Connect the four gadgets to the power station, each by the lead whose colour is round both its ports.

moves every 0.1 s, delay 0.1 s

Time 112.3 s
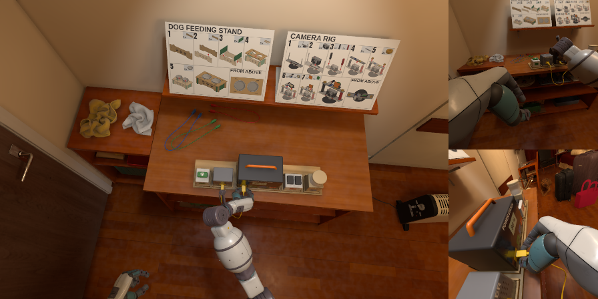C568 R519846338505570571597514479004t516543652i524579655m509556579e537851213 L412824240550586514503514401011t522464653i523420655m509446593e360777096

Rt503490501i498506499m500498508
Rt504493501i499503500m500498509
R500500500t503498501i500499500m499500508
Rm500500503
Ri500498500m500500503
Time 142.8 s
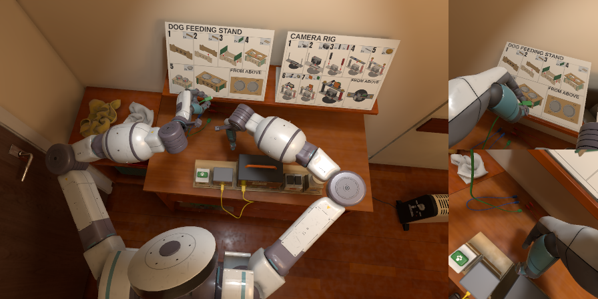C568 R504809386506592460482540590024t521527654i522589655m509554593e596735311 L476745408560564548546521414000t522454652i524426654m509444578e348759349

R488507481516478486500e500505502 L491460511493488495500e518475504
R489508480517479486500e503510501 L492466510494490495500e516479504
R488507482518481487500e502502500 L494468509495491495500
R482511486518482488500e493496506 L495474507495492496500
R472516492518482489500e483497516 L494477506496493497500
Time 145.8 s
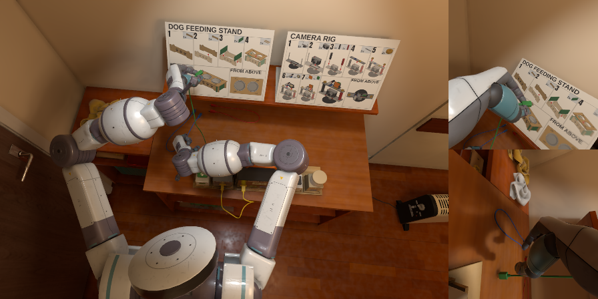C568 R458832395547577544432500573024t521527654i522589655m509554593e556743342 L470719415556564552568500427000t522454652i524426654m509444578e361741351

hold
hold
hold
hold
hold
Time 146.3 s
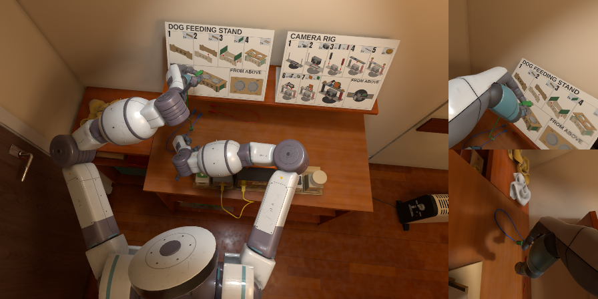C568 R458832395547577544432500573024t521527654i522589655m509554593e556743342 L470719415556564552568500427000t522454652i524426654m509444578e361741351

hold
hold
hold
hold
hold
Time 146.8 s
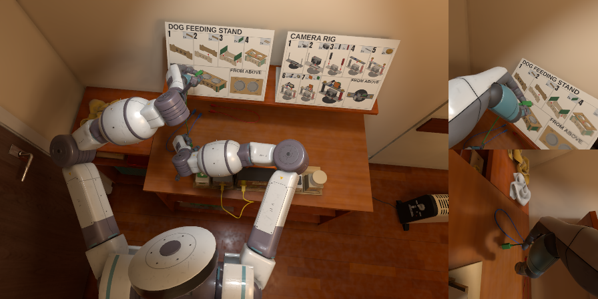C568 R458832395547577544432500573024t521527654i522589655m509554593e556743342 L470719415556564552568500427000t522454652i524426654m509444578e361741351

hold
hold
hold
hold
hold
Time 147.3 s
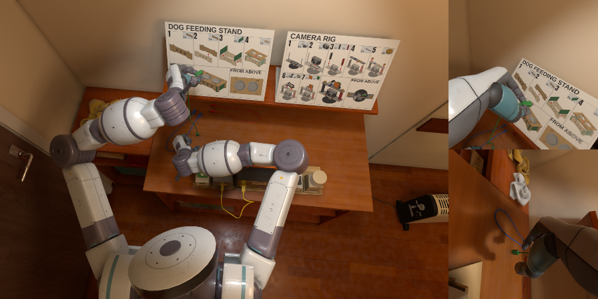C568 R458832395547577544432500573024t521527654i522589655m509554593e556743342 L470719415556564552568500427000t522454652i524426654m509444578e361741351

hold
hold
hold
hold
hold
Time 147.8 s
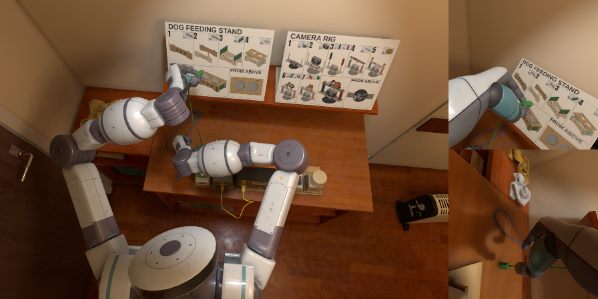C568 R458832395547577544432500573024t521527654i522589655m509554593e556743342 L470719415556564552568500427000t522454652i524426654m509444578e361741351

hold
hold
hold
hold
hold
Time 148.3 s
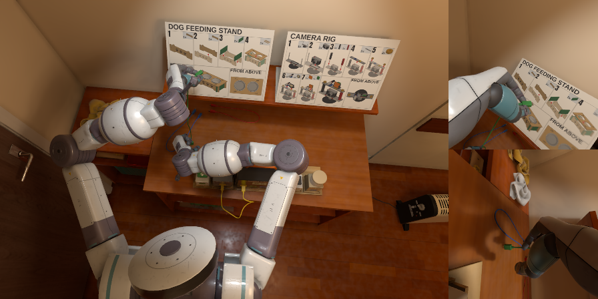C568 R458832395547577544432500573024t521527654i522589655m509554593e556743342 L470719415556564552568500427000t522454652i524426654m509444578e361741351

hold
hold
hold
hold
hold
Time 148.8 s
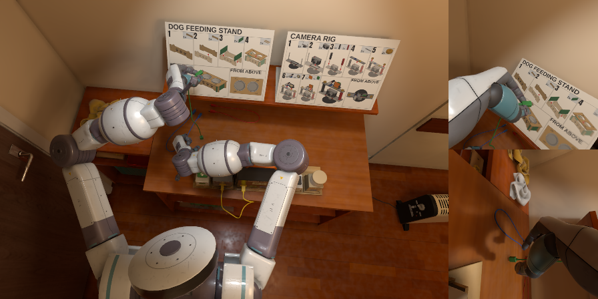C568 R458832395547577544432500573024t521527654i522589655m509554593e556743342 L470719415556564552568500427000t522454652i524426654m509444578e361741351

hold
hold
hold
hold
hold
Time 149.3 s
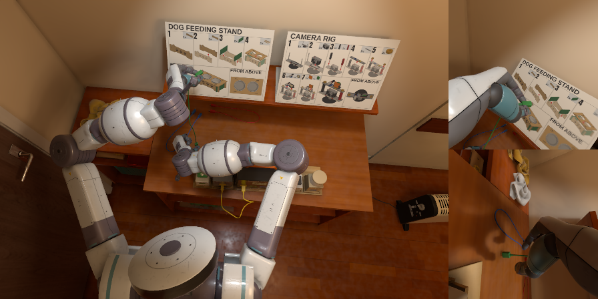C568 R458832395547577544432500573024t521527654i522589655m509554593e556743342 L470719415556564552568500427000t522454652i524426654m509444578e361741351

hold
hold
hold
hold
hold
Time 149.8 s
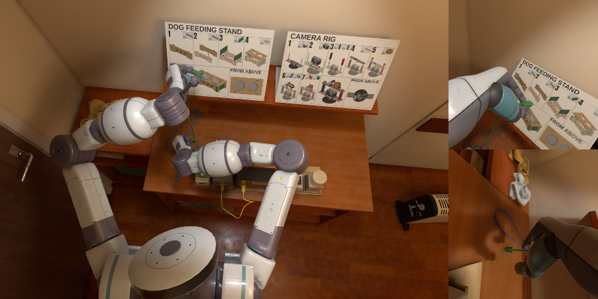C568 R458832395547577544432500573024t521527654i522589655m509554593e556743342 L470719415556564552568500427000t522454652i524426654m509444578e361741351

hold
hold
hold
hold
hold
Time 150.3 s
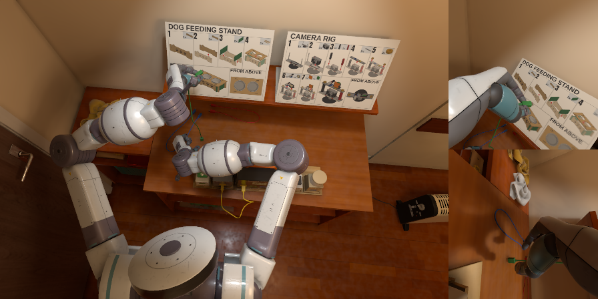C568 R458832395547577544432500573024t521527654i522589655m509554593e556743342 L470719415556564552568500427000t522454652i524426654m509444578e361741351

hold
hold
hold
hold
hold
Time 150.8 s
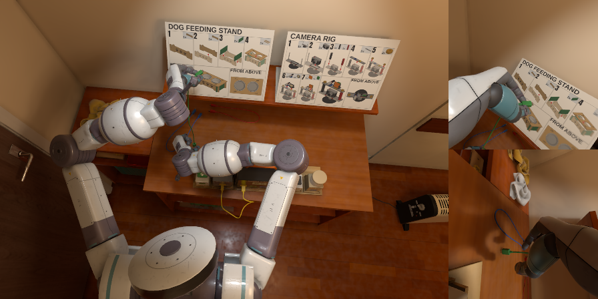C568 R458832395547577544432500573024t521527654i522589655m509554593e556743342 L470719415556564552568500427000t522454652i524426654m509444578e361741351

hold
hold
hold
hold
hold
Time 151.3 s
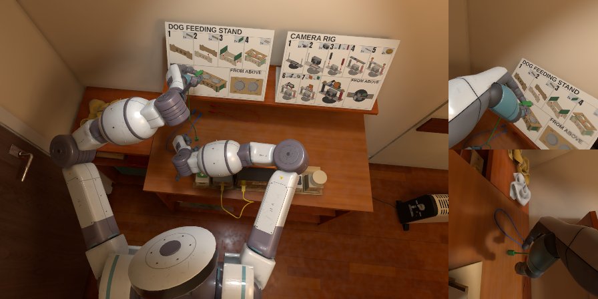C568 R458832395547577544432500573024t521527654i522589655m509554593e556743342 L470719415556564552568500427000t522454652i524426654m509444578e361741351

hold
hold
hold
hold
hold
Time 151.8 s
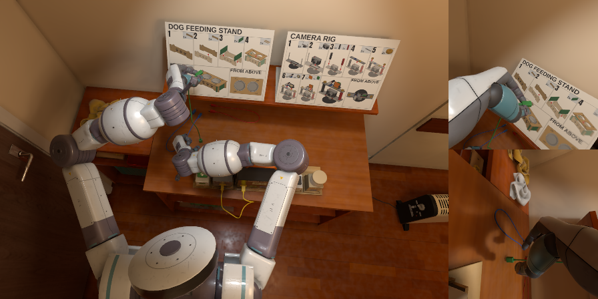C568 R458832395547577544432500573024t521527654i522589655m509554593e556743342 L470719415556564552568500427000t522454652i524426654m509444578e361741351

hold
hold
hold
hold
hold
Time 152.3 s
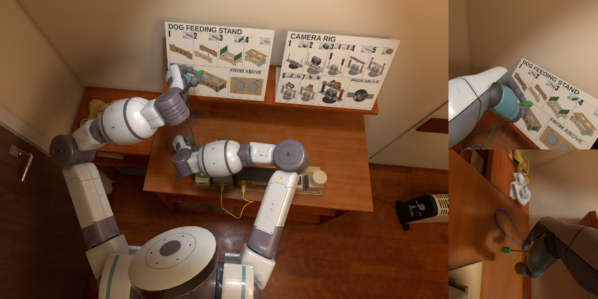C568 R458832395547577544432500573024t521527654i522589655m509554593e556743342 L470719415556564552568500427000t522454652i524426654m509444578e361741351

hold
hold
hold
hold
hold
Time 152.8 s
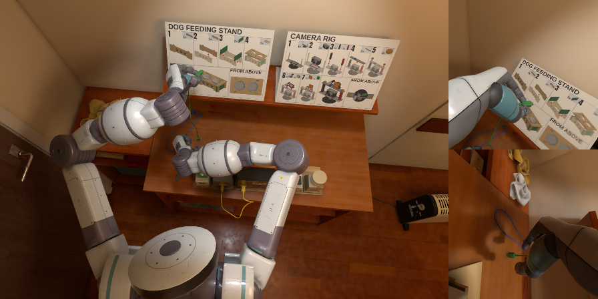C568 R458832395547577544432500573024t521527654i522589655m509554593e556743342 L470719415556564552568500427000t522454652i524426654m509444578e361741351

hold
hold
hold
hold
hold
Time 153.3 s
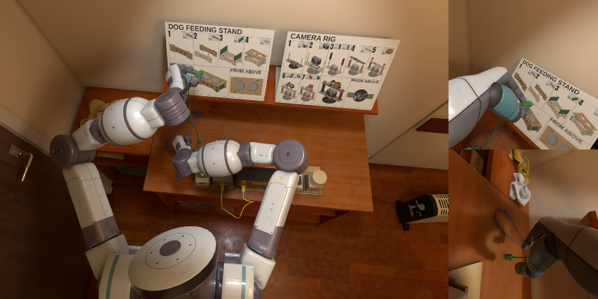C568 R458832395547577544432500573024t521527654i522589655m509554593e556743342 L470719415556564552568500427000t522454652i524426654m509444578e361741351

hold
hold
hold
hold
hold
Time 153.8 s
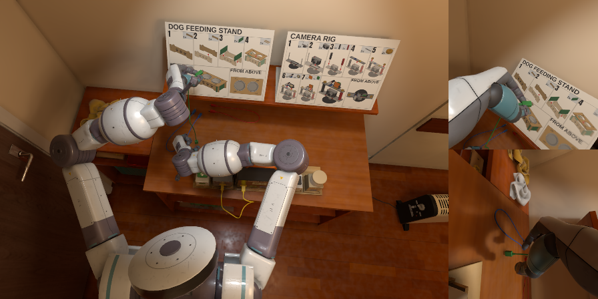C568 R458832395547577544432500573024t521527654i522589655m509554593e556743342 L470719415556564552568500427000t522454652i524426654m509444578e361741351

hold
hold
hold
R502500499500494500500
R504501498500487500500
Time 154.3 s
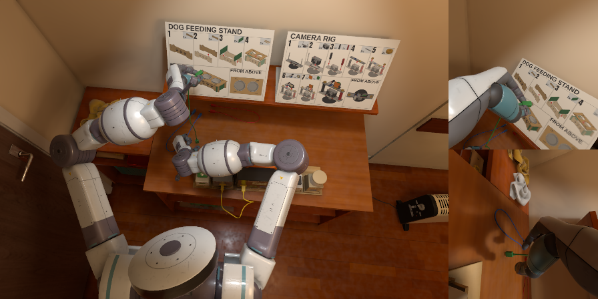C568 R458832395547577544432500573024t521527654i522589655m509554593e556743342 L470719415556564552568500427000t522454652i524426654m509444578e361741351

R508502497500481501500e532501485
R509503496499477501500e538500481
R510503497499474501500e540501478
R510504497499473501500e540499476
R510504499499473501500e533496477
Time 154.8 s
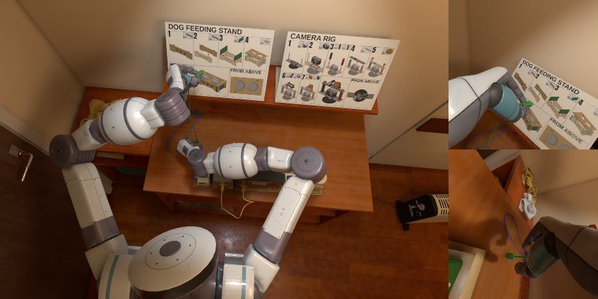C568 R460834394528577557410500543024t521527654i522589655m509554593e571744335 L470718415556564552568500427000t522454652i524426654m509444578e361741351

R510505501499473500500e525488479
R509503503499473500500
R508503504498473500500
R508504505498473500500
R507505507498474500500
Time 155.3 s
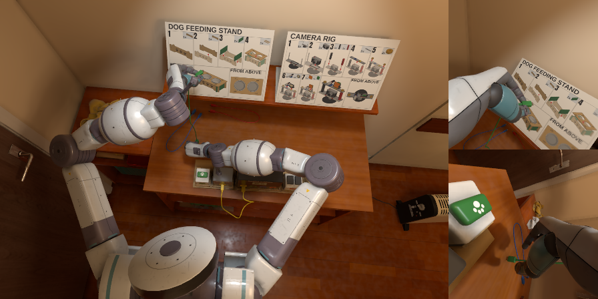C568 R463836395499578563400501498024t521527654i522589655m509554593e581736325 L470718415556564552568500427000t522454652i524426654m509444578e361741351

R501515513499481500500
R493524520499489500500
R492529520499495500500
R494521516
R498511508
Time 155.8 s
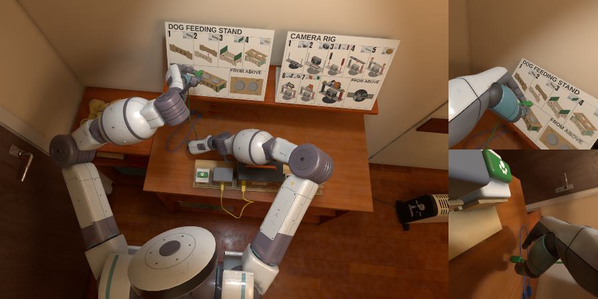C568 R462845402484579559403500474024t521527654i522589655m509554593e568726330 L470719415556564552568500427000t522454652i524426654m509444578e361741351

hold
R500499500500500500500
hold
R500500500
R500500500
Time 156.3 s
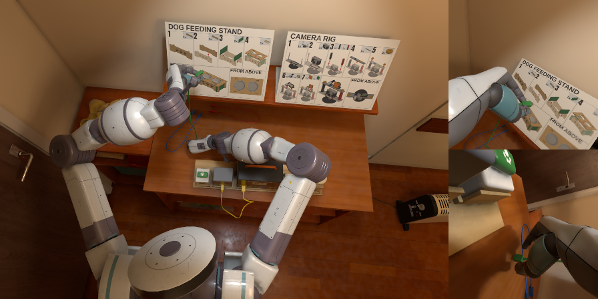C568 R461847403484579559403500474024t521527654i522589655m509554593e566729332 L470718415556564552568500427000t522454652i524426654m509444578e361741351

hold
hold
R501504504t500504500i500495500
R501508508t500506500i501492500
R501507508t500506500
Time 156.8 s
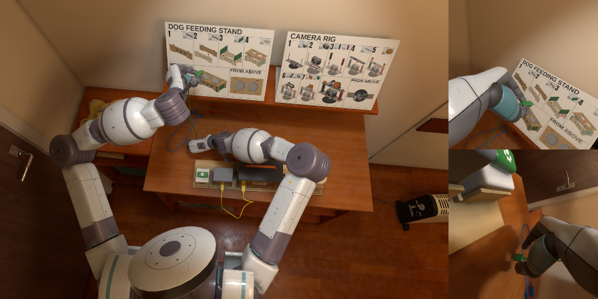C568 R462848404484579559403500474021t521529654i522586655m509554593e566729332 L470718415556564552568500427000t522454652i524426654m509444578e361741351

Rt500506500i501492500
Rt500505500i501493500
Rt500505500i501493500
Rt500505500i501493500
Rt500506500i501493500
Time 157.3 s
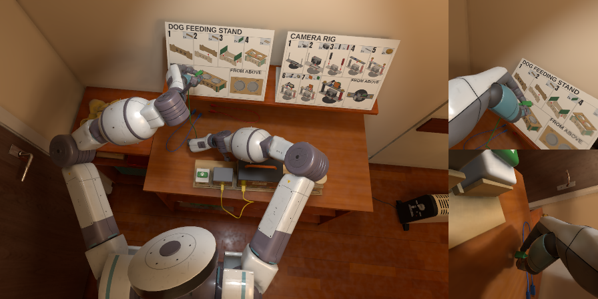C568 R462849406484579559403500474007t522538654i524575656m509554593e565730333 L470718415556564552568500427000t522454652i524426654m509444578e361741351

R500501500t500503499i500496499
Rt501507498i501492497m500500498
Rt502512496i502488495m500499496
Rt501513496i502488495
Ri502488496m500500496
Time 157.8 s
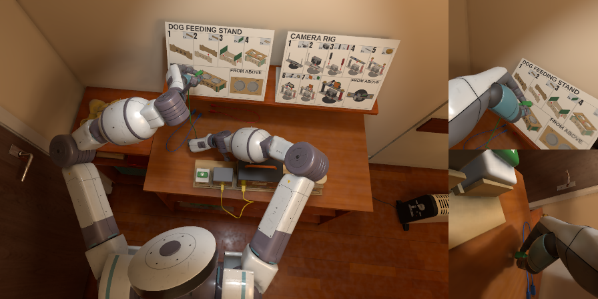C568 R462849406484579559403500474004t521539653i524572655m509554590e565730333 L470719415556564552568500427000t522454652i524426654m509444578e361741351

Rm500500496
Rt502511497m500500496
Rm500500496
hold
Rm500500496
hold
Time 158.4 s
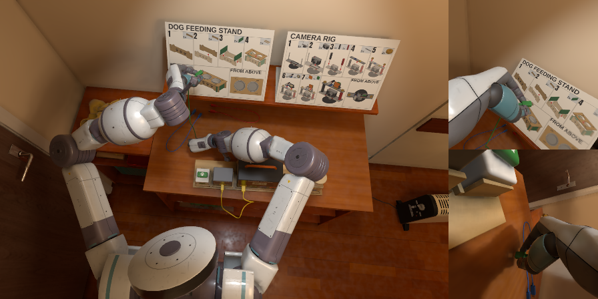C568 R462849406484579559403500474003t521540653i524573655m509554584e565730333 L470719415556564552568500427000t522454652i524426654m509444578e361741351

R500496500m500501497 L500501500500501500500
R500490500 L501502501500502501500t504480493i504523491
R499479498500501500500 L501503502501504502500
R497469496500504500500t503511497m500501499 L502504503501505502500
R493459490499510500500 L502505503501506502500
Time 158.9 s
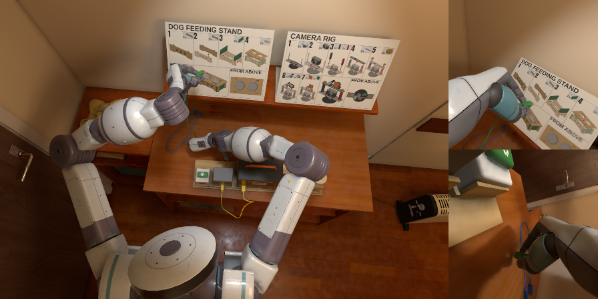C568 R462845406484579560403500474004t521540653i524573655m509555580e565726332 L471719416556565551566501425000t522454652i524426654m509444578e360742351

R489452483499517500500 L503506504501508502500
R485448478498521501500 L504508506502511503500
R485447477498523501500e526508488 L505510508502513504500
R484448477498523501500e523521496 L505511509503514505500
R486449477498524501500e517525502 L506512509503514504500
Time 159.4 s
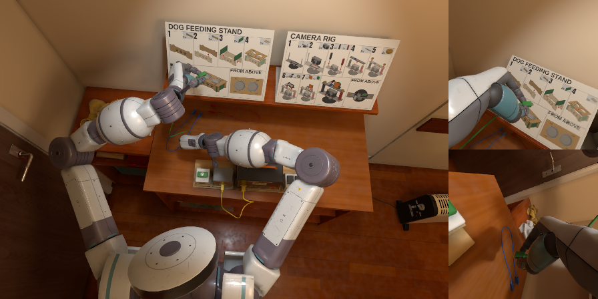C568 R457821398501580560400499503004t522539653i524572655m509556579e571719324 L473723418560567543553506416000t522455652i524427654m509444578e357747351

R485448478499524501500e504520508 L506513509503514504500
R485448478499524501500e492508510 L505512508504514504500
R484448478500523501500e481499512 L505511508504515504500
R484448478500523501500e473493513 L505512508504515503500
R485449479498524502500e470490513 L505511509504514503500
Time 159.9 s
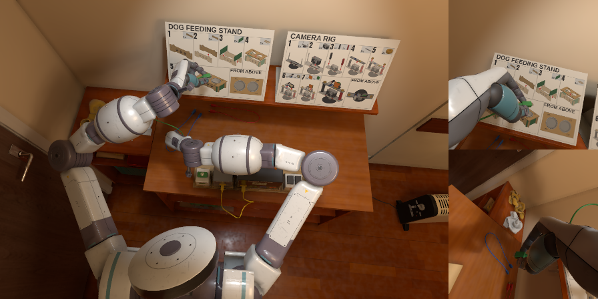C568 R450795386523582552410498543004t522539653i524572655m509556579e572726327 L476729422564570532530515406000t522455652i524427654m509444578e353753350

R486451481496524503500e469492514 L505513509505514503500
R487457484493523506500e472492511 L506512508505514502500
R490465487490520510500e481491505 L506512509505514502500
R493472491488518513500e492492500 L506512509505514502500
R496475493488517516500e499496498 L507511508505514502500
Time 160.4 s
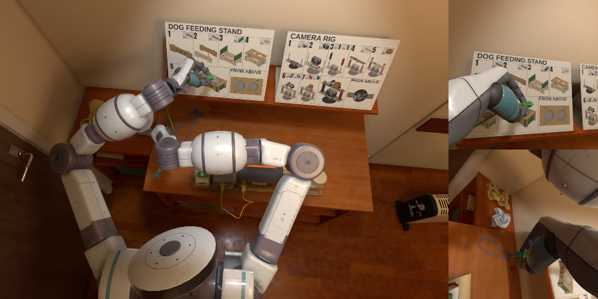C568 R443771375531590530436497576004t522539653i524572655m509556579e560721332 L479736426566572520502525403000t522455652i524427654m509444578e350761350

R497478493489516517500 L507513508505514502500
R497478493490516518500 L507511509505514501500
R497479492491516518500 L506512509505514501500
R497479491492516519500 L506511508505513501500e503511502
R498480490493515519500 L506511508505513501500e502510501
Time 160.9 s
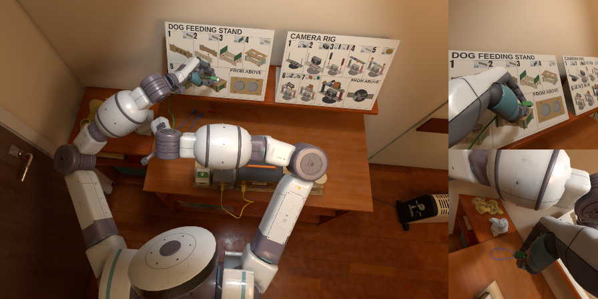C568 R441761371509599509459496591004t522539653i524572655m509556579e562722331 L482742429567573511480532407000t522455652i524427654m509444578e351767351

R498480490495515519500 L506510507505512500500
R499483491496513517500 L505509506504510500500
R498486493497511515500 L503508505503507500500
R499491496498508510500 L502505504502505500500
R499495498e503498497
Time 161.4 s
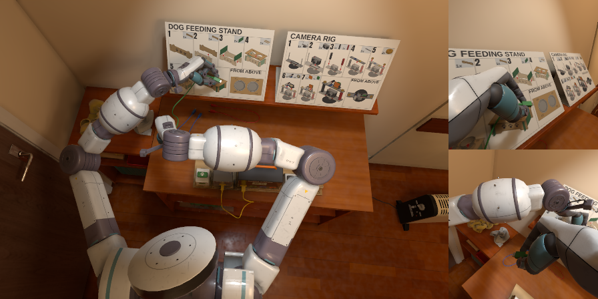C568 R438752366479598502484495599004t522539653i524572655m509556579e568724329 L485747432568573504463538416000t522455652i524427654m509444578e353772352

Re501497498
hold
hold
hold
hold
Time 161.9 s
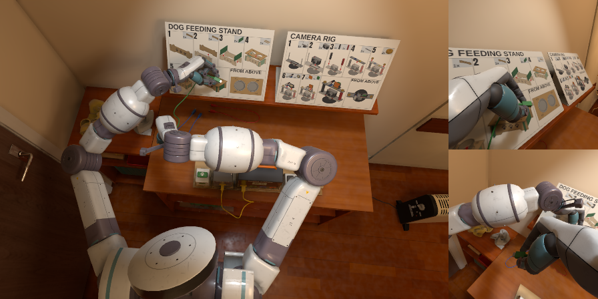C568 R438751365476597502487495599004t522539653i524572655m509556579e568724328 L485747433568573503461539417000t522455652i524427654m509444578e354773353

hold
L501500499
hold
hold
hold
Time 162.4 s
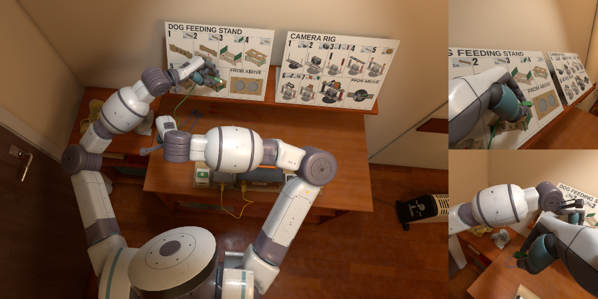C568 R438751365476597502487495599004t522539653i524572655m509556579e568724328 L485747433568573503461539417000t522455652i524427654m509444578e354773353

hold
B499499500
B495498502
B489495505
B481492508
B474489510
B467486513
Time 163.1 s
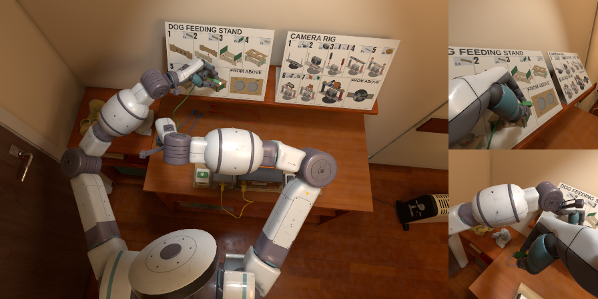C568 R437751362476597501486495599004t522539653i524572655m509556579e568724326 L484748430568573503462539416000t522455652i524427654m509444578e354773347

B461482515
B455479518
B450477520
B445475523
B441472524
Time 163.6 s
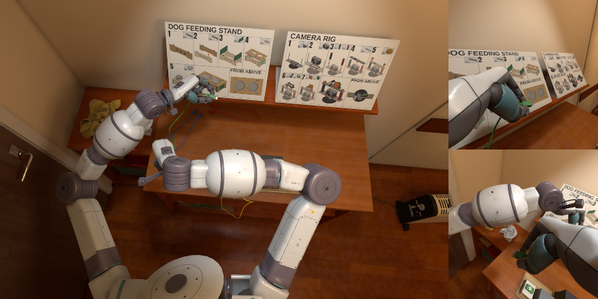C568 R437751336476597500480495598004t522539653i524572655m509556579e570724307 L480747407568573508467539414000t522455652i524427654m509444578e355773313

B437471526
B434469527
B432468528
B431467528
B430468528
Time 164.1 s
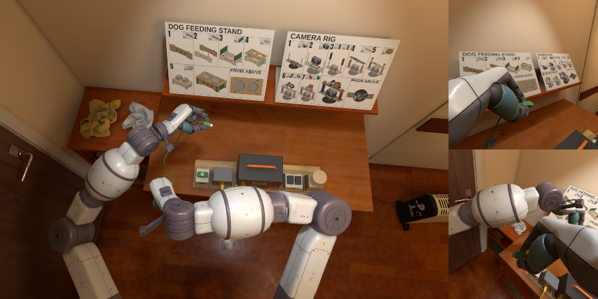C568 R439751304476597498472495596004t522539653i524572655m509556579e573723288 L475747378567573513475539411000t522455652i524427654m509444578e358773278

R501500500500500501500 B430468528
B431468528
R500500500 B433468528
B435469527
B438471525
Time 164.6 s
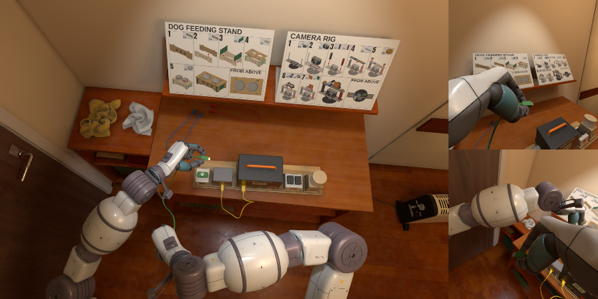C568 R444751265475597495462495592004t522539653i524572655m509556579e580724263 L473747343565573520484539409000t522455652i524427654m509444578e366773232

B442473524
B446475522
B451478520
B457481517
B463483515
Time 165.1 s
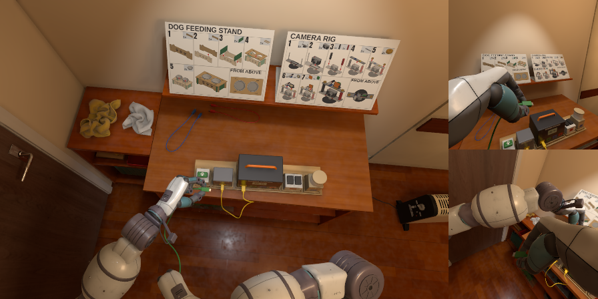C568 R452751234476597493455495589004t522539653i524572655m509556579e587724244 L474747314563573525491539408000t522455652i524427654m509444578e377773195

B469486513
B476489510
B483493507
B491496504
hold
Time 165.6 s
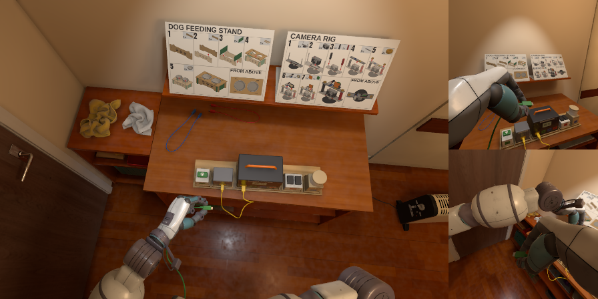C568 R457750219476597493451495587004t522539653i524572655m509556579e591724234 L476747299562573528495539408000t522455652i524427654m509444578e383773176

hold
hold
hold
hold
hold
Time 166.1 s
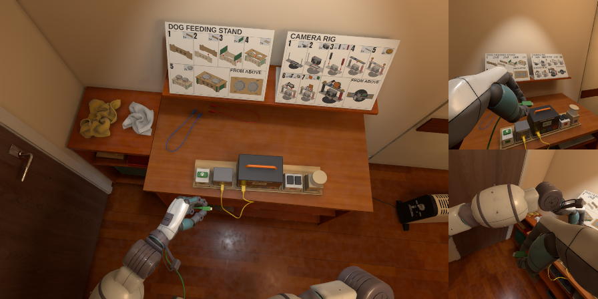C568 R456751219476597492451495587004t522539653i524572655m509556579e591724234 L475747299562573528495539408000t522455652i524427654m509444578e383773175

hold
hold
R509507508501501502500 L499508502499496499500
R519514515501502505500 L498516503498492499500
R530523523502502508500 L499527506497488498500
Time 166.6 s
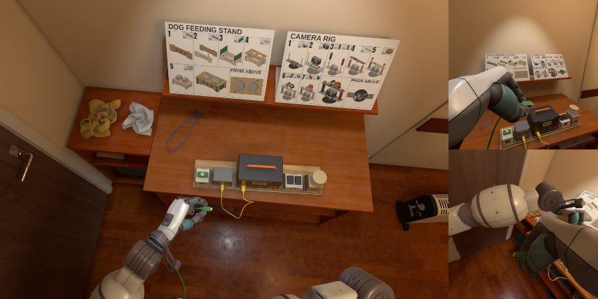C568 R457751219475597493451494587004t522539653i524572655m509556579e593725234 L475748299562573529497539408000t522455652i524427654m509444578e383773175

R536527529503503511500e556537499 L499532508496485498500
R540531532503503511500e562541494 L498537509495482497500
R540532532503503511500e562542489 L497537508495481497500
R536535531503502511500 L496539508496481496500
R531536532503502511500 L496538509496481496500
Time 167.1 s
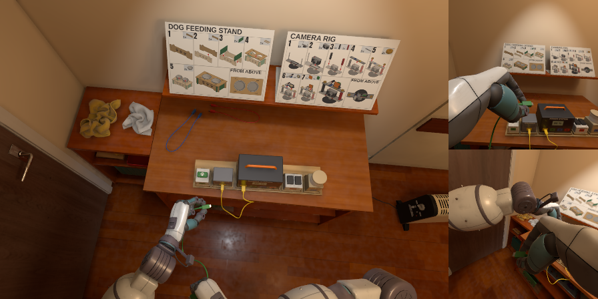C568 R474765233459591499458482589004t522539653i524572655m509556579e620743232 L474764303556573539523532408000t522455652i524427654m509444578e382778174

R525541533501502509500 L497540509496481496500e508518507
R519544534501502508500 L497539509496481496500e510519508
R515547535500502508500 L497539509497480495500e512521509
R513547534500502508500 L497539509497480495500e515523511
R512547534500502508500 L498540509498480495500e517523512
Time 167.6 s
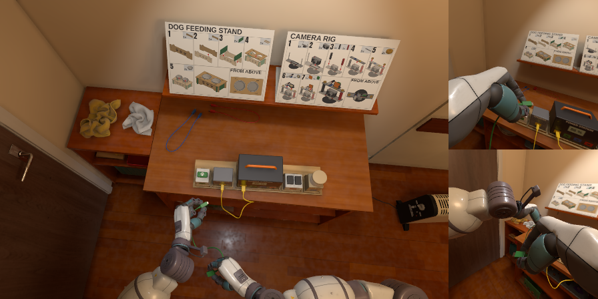C568 R486785250445584503464473589004t522539653i524572655m509556579e640765224 L471783308547571552555523420000t522455652i524427654m509444578e386789177

R512547533501502508500 L497540509498480495500e518523512
R512547533501502509500 L497540510498480495500e520523513
R512547533501502509500 L497540510498480495500e522523513
R512547534501502508500 L498539510499480495500e524523513
R512547534501501508500 L498540509499480495500e525523513
